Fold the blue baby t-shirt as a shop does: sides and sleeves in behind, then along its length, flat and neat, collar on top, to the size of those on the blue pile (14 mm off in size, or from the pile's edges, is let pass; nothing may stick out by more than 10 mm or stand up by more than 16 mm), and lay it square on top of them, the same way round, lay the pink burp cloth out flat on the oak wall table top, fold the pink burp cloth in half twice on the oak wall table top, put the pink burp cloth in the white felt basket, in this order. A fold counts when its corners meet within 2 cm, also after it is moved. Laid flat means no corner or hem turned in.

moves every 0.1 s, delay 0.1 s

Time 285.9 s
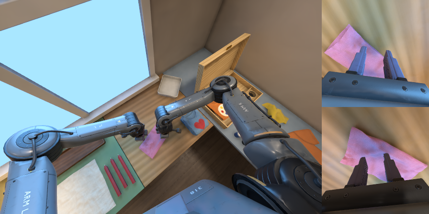C567 R505694280498600501504501400037e568599310 L469694277502600499499501600039e414581253 E475567

R497501490500516502500 L507501504500515497500
R497502490501516502500 L508501504499515497504
R496502490501515502500 L508501504499514498500
R496503490500514502504 L509502504500514498500
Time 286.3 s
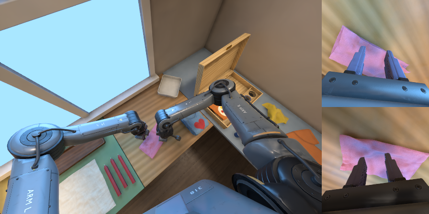C567 R503695275495600503476501403041e567603308 L473695279505600497525501597043e417580255 E475567

R496503491500513502500 L509502504500513498500
R496502491500513502500 L509502503500512498503e511497506
R496502492501512502500 L509502503500511499500
R495503493501511502500 L509502503500511499500
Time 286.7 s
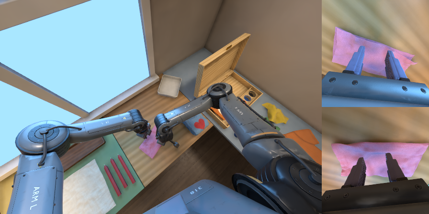C567 R502696271493600504457500410045e566606306 L477696281507600496544501590046e422579257 E475567

R496503493500511501500 L508503502499510498500
R496502494500509501503 L507502501499509498500
R498501497500505501500 L504501501
hold
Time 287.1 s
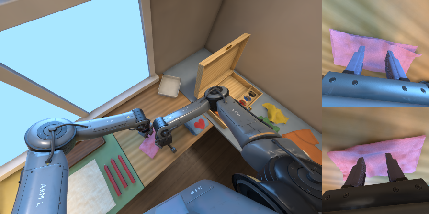C567 R500697269492599506445500417045e564609305 L480697282509599494556500583046e424580259 E475567

R500500500
hold
hold
hold
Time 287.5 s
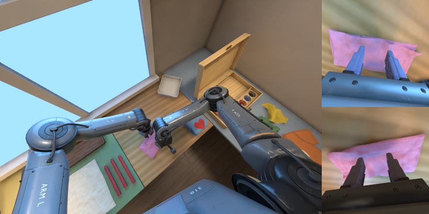C567 R500697268491599505443500418048e564609305 L480697282509599494556500583046e425580259 E475567

R501503500 L500503500
R501507500e499501500 L500507500e499509498
R501511500 L500510500e499514497
R500512500 L499512501e500515497
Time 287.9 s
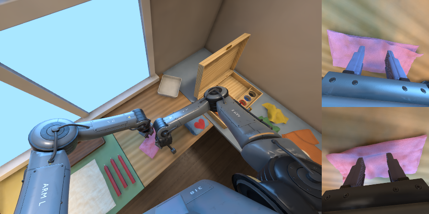C567 R500700268491599505444500417048e564610305 L481700282509599494556500583046e424583258 E475567

R501513500 L499514501
R502514500 L499514500
R502514500 L499513500
R501513500 L499513501e502514497
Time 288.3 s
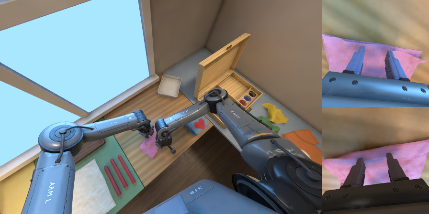C567 R501706268491599505444500417048e566612303 L480706282509599494556500583046e425588257 E475567

R500510500 L500511501e499514495
R500507500 L500508500e499511496
R500504499 L500504500e500506498
hold
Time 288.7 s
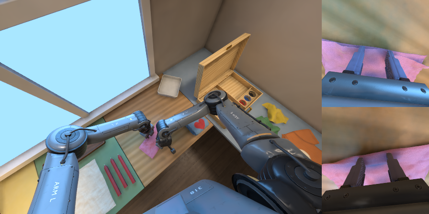C567 R501709268491599505444500417048e566613302 L480709282509599494556500583046e425592256 E475567

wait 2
R500501500
R500502500 L500501500
R500503500 L500502500
R500503500 L500502500
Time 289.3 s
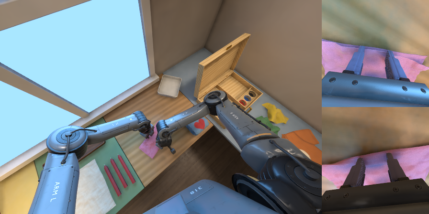C567 R501710268491599505444500417048e566614302 L480710282509599494556500583046e426593256 E475567

R500502500
R500502500 L500501500
R500503500500500500495 L500502500500500500495
hold
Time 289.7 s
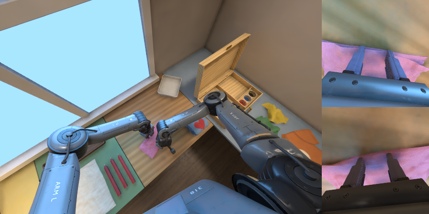C567 R501711268491599505444500417048e566614302 L480710282509599494556500583046e426593256 E475567

L500501499
L500502499
R500502500
R500502500
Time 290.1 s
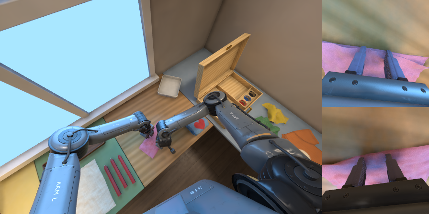C567 R501711268492600506444500417044e566614302 L480711282509599494556500583042e426594255 E475567

R500502500500500500495 L500502499500500500495
hold
R500503500500500501497 L500502499
hold
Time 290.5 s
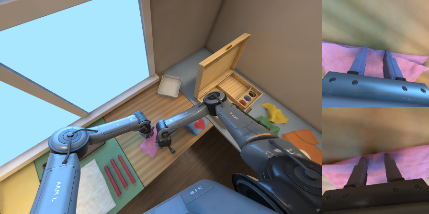C567 R500711268492600506444500417037e566614302 L480711282509599494556500583037e426594255 E475567

R500502500500500500497 L500503499500500500495
hold
R500503499 L500502499
hold
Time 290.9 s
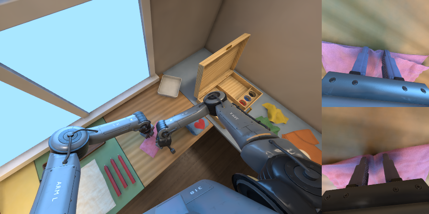C567 R501711268492600506444500417034e566614302 L480711282509599494556500583032e426594255 E475567

R500502499500500500495 L500502499500500500495
hold
R500502499500500501497
L500503499
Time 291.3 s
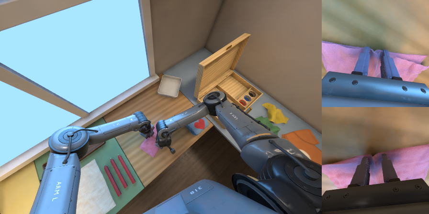C567 R500711268492600506444500417026e565614302 L480711282509599494556500583028e426594255 E475567

R501503500500500500497 L500503499500500500496
L500502499
L500502499500500500497
hold
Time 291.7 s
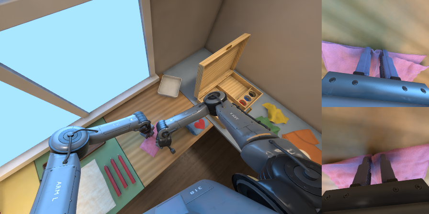C567 R500711268491599506444500417024e566614302 L480711282508599494556500583021e426594255 E475567

R501503499500500500495 L500503499500500500497
hold
R501503499500500500497
L500502499
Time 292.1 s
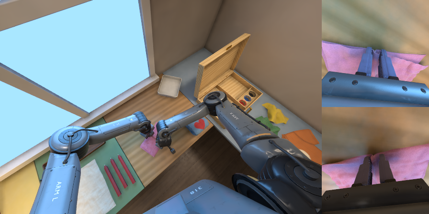C567 R500711268492599506444500417018e566614302 L480711282508599494556500583019e426594255 E475567

R501503499500500500496 L500502499500500500495
hold
R501503500 L500503499500500500497
hold
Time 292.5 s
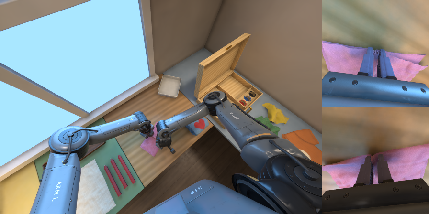C567 R500711268491599506444500417015e566614302 L480711282508599494556500583012e426594255 E475567

R501503500500500500493 L500502499500500500494
R501503500500500500493 L500502499500500500494
R502503500500500500495 L500503500500500499495
R502503500500500500495 L500503500500500500495
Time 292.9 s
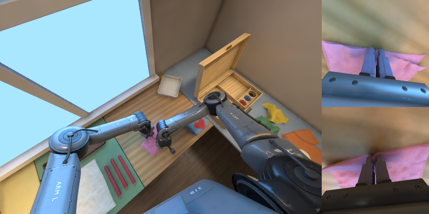C567 R500710268491599505444499417010e566614302 L480711282508599494556500583010e426594256 E475567

R501503500500500500495 L500503500500500500495
hold
hold
hold
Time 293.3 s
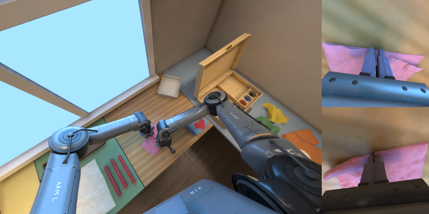C567 R500710268491599505444499417004e566614302 L480711282509599494556500583010e426594255 E475567

R502503500
hold
R502504500501500499490
hold
R502503500
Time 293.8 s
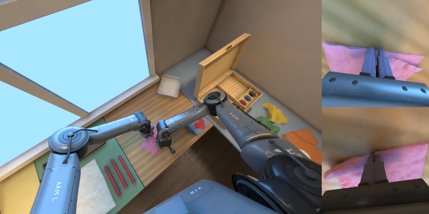C567 R500710268491599506444500417003e566615302 L480711282509599494556500583010e426594255 E475567

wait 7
R502499500 L500498500500501500500
R502495500500501500500 L500494500
R501491500 L501490500
R500488501 L500487500
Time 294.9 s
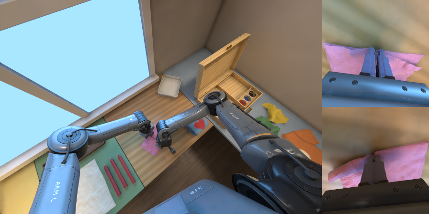C567 R501709268491599506443500418003e566614302 L480709282509599494557500582010e425592256 E475567

R500486501 L499485501
R500485501500499499500 L500485501500499500500
R500483502 L500484501
R500482502500499500500 L500483501500499500500
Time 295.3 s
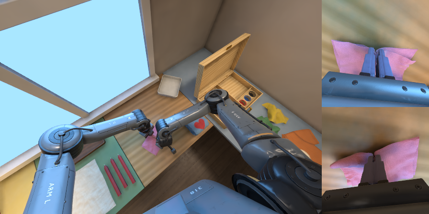C567 R501702269492599506444500417003e566611304 L480702282509599494556500583010e423588256 E475567

R500482502500499500500e499489507 L499482501500498500500
R501482503500498500500e495482510 L499481501500497500500
R500480504500496500500e494476512 L499480501500496500500
R501479506500494500500e494472513 L499479502500494500500
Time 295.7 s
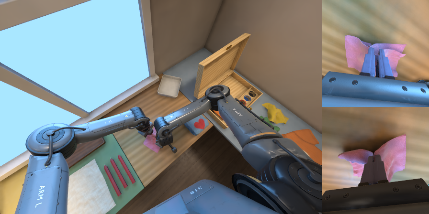C567 R501695270491599506446500416003e565606307 L480695283509599494554500584010e420585256 E475567

R502479508499491499500e497470513 L498479502500492500500
R502480511499489499500e503475510 L497480502499489500500
R501483512500488500500e507481507 L497483503499488500500
R501487512500488500500 L498487502500488500500
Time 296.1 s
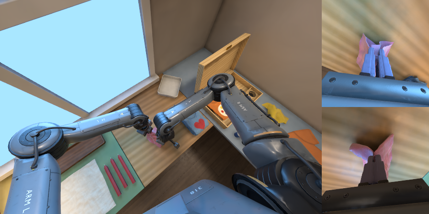C567 R501685274491599504459500409003e565593312 L479685284510599496541500591010e416579255 E475567

R501490512500488500500 L499490503500488500500
R501492513500489500500 L498492504500489500500
R501494514500489500500 L498494504500489500500
R501495514500488500500 L499494504500489500500
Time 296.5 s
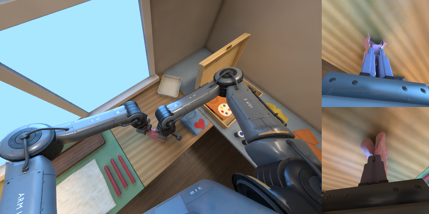C567 R502681279490599503474500403003e568589313 L478681285510599497526500597010e414578254 E475567

R501496513500489500500 L499496504500489500500
R500496513500490500500 L499497504500489500500
R500497512500490500500 L499498504500490500500e501498501
R500498512500490500500 L499498504500491500500
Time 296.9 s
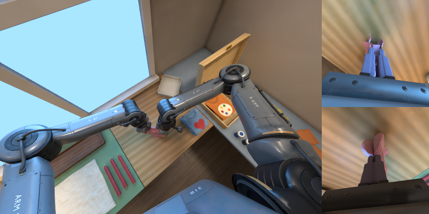C567 R502679285490599501490500400003e572586314 L478679287511599499509500600010e413579253 E475567

R500499510500492500500 L500499504500492500500
R500500508500494500500 L500500503500494500500
R500500505500496500500 L500500501500497500500
hold
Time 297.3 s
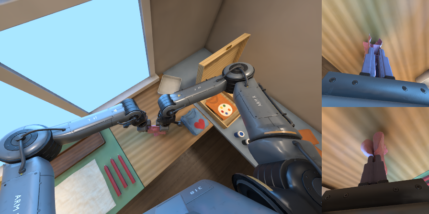C567 R502678289490599499503500400003e574584314 L478678288511599500497500600010e413579253 E475567

hold
hold
hold
R500498500500500498500 L500500501500499498500
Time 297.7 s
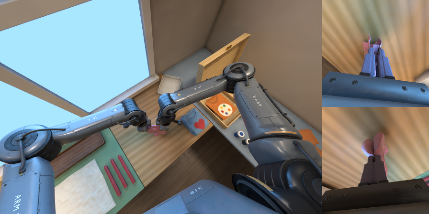C567 R502678290490599499504500400003e574584314 L478678288511599500496500600010e413579253 E475567

R500496500500499497500 L501501501500499495500
R499494500500499496500e485490502 L500501500501500492500
R500493499500500494500e481485503 L501500500501500491500
R500492499501500493500e478485502 L501500500501500490500
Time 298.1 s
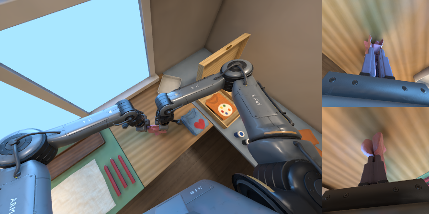C567 R502676289496600499505499400003e568580315 L478678288521598501495500600010e408581249 E475567

R500491500501500493500e478485501 L502500500501500488500
R500491500500500492500e477485500 L502501500500500487500
R500489500500500491500e476484499 L502501500500500487500
R500489501500499491500e477485498 L503500501501500486500
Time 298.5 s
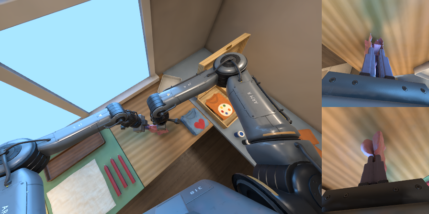C567 R502671289508600500505500400003e558573315 L479678289539592501495500600010e401584243 E475567

R500490500501500491500e477485496 L504500500501500486500
R500490499501500492500e477484496 L504500500501500487500e489512484
R500490500501500492500e478484495 L504500501501500487500e490514486
R501490500500500492500e481487496 L506500499500500487500
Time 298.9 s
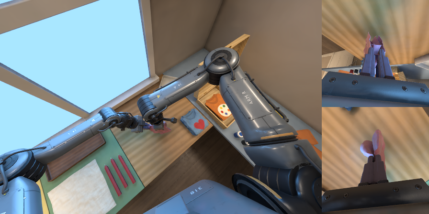C567 R502669289519598501505500400003e550570314 L480680289555584502496500600010e397589237 E475567

R499489501500500493500e481485494 L506498500501500488500
R500493501500500493500e482489494 L505502500501499489500
R500496499500500494500e481491492 L505504500500499490500
R500499499500499495500e485493494 L504504500500500492500
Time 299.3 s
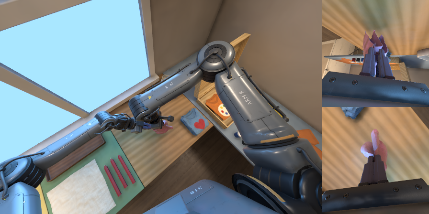C567 R502664289531595501504500400003e540562311 L483679289570571503495500600010e394594232 E475567

R500500501500499496500e488494495 L503504501501500494500
Re494496497
L500501500500500499500
hold
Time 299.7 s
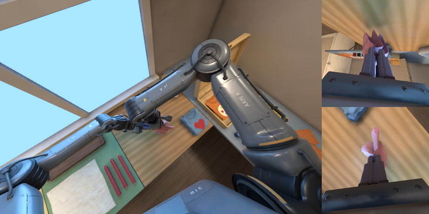C567 R502664290534594501505499400003e536560310 L484680289574567504495500600010e394597231 E475567

L500500500
hold
hold
hold
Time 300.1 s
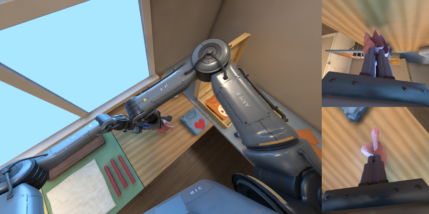C567 R501662293534594501506499400003e535558314 L482678292574567504495500600010e393595233 E475567

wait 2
L501500501500500500540
L501501502500500500540
L501502503500500500540
L502502503500500500540
L503502503500500500540
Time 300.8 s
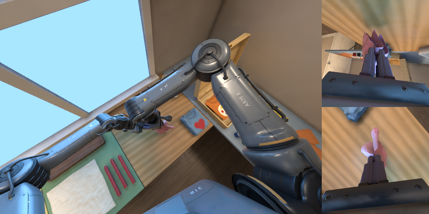C567 R501662293534594501506499400003e535558314 L483678293574567504495500600010e394595234 E475567

L503503502500500500539
L503502501
L502502501
hold
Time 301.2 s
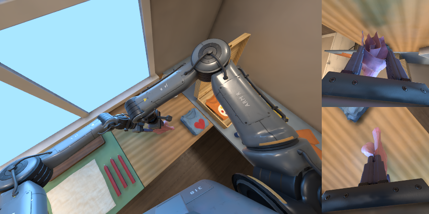C567 R501662293534594501506499400003e535558314 L484679294574567504495500600058e395596235 E475567

L500500500
hold
hold
hold
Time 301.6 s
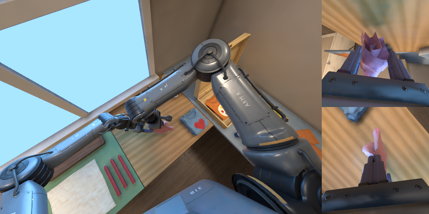C567 R501662293534594501506499400003e535558314 L484680294574567504495500600058e395596235 E475567

hold
hold
hold
hold
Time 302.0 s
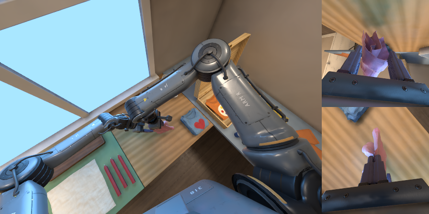C567 R501662293534594501506499400003e535558314 L484680294574567504495500600058e395596235 E475567

hold
L494494500
Re495493497 L489489499
R499500499501496500500e490486494 L486487499
R500500499500491500500e488479492 L488488499
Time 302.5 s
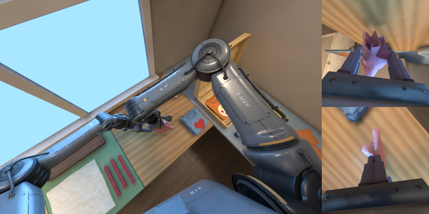C567 R501662293534594501506499400003e535557313 L482677294574567504494500600058e394594234 E475567

R500500499500487500500e487482491 L489490499
R500499500500486500500 L490492500
R500499500500485500500 L491494500
R500500500500484500500 L493497500500501499500
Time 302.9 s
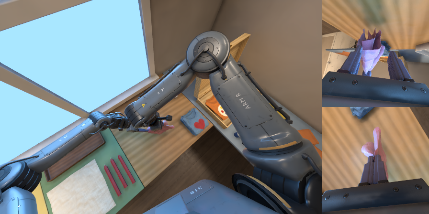C567 R502664289533594508525500403003e531552306 L477674290574567504495500600058e391593229 E475567

R500500499500484500500 L493498499500502499500
R500500499500484500500e494493495 L492498499500502499497
R499500500500484500500 L492497500500501499500
R500500499500484500500 L493498500500501499500
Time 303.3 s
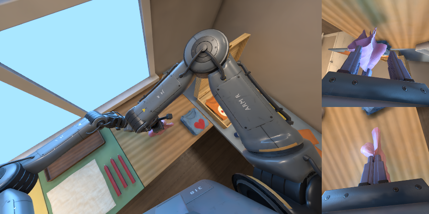C567 R502664289530594515545500411003e529550305 L475673290575566502497500600058e390592228 E475567

R500500499500484500500 L494498500500502499500
R500499499500483500500 L494498500500502498500
R499499499500483500500 L494499500
R499500499500483500500 L494499499500501499500
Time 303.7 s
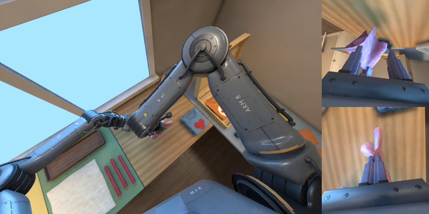C567 R502663289525594523569500427003e527547303 L471672290577564500500500600055e390591228 E475567

R500500499500483500500 L495499500500502499500
R500500500500483500500e498493497 L496499501500502499497
R500500500500483500500 L497499500500502499500
R500500499500483500500 L497499500500501499500
